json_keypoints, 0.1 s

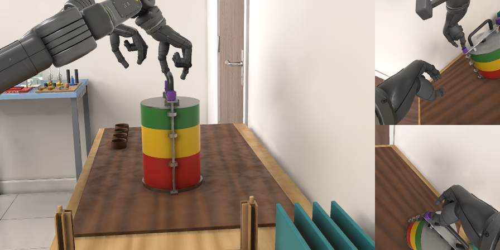R 582 112 279, -1 1 -100, 97 26 0, 11, tips 15 29 124, 15 67 125, 6 43 74, -10 40 66, -21 39 59. L 465 263 302, 25 -4 -97, -95 16 -26, 26, tips 15 -26 124, 23 -68 125, 6 -67 125, -10 -40 67, -21 -39 59. Base. Camera 494 -1174 456, 9 97 -24, 100 -9 -2
{"right": {"points": [582.9, 110.4, 399.1, 566.8, 108.2, 279.2, 596.9, 116.1, 279.1], "thumb": [14.9, 29.2, 123.5], "index": [15.2, 67.5, 125.5], "middle": [6.2, 43.3, 74.1], "ring": [-10.0, 40.0, 65.9], "little": [-21.1, 39.1, 59.3]}, "left": {"points": [434.6, 268.0, 418.4, 443.2, 266.9, 296.5, 487.3, 259.4, 308.5], "thumb": [15.2, -26.1, 124.1], "index": [23.4, -67.6, 125.4], "middle": [6.4, -67.4, 124.8], "ring": [-10.0, -39.8, 66.8], "little": [-21.2, -39.5, 59.4]}, "base": [0.0, 0.0, 0.000]}

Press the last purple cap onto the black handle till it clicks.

{"right": {"points": [582.5, 111.8, 392.6, 555.7, 106.6, 272.8, 607.3, 120.2, 272.5], "thumb": [15.9, 8.2, 125.5], "index": [15.2, 78.5, 125.5], "middle": [6.5, 43.6, 74.2], "ring": [-10.1, 40.1, 65.9], "little": [-20.8, 39.0, 59.4]}, "left": {"points": [436.9, 268.4, 418.4, 445.1, 267.3, 296.4, 489.3, 259.7, 308.3], "thumb": [15.1, -25.9, 124.0], "index": [23.9, -67.5, 125.7], "middle": [6.2, -66.8, 124.7], "ring": [-10.0, -39.9, 66.5], "little": [-21.3, -39.5, 58.8]}, "base": [0.1, 0.2, 0.000]}
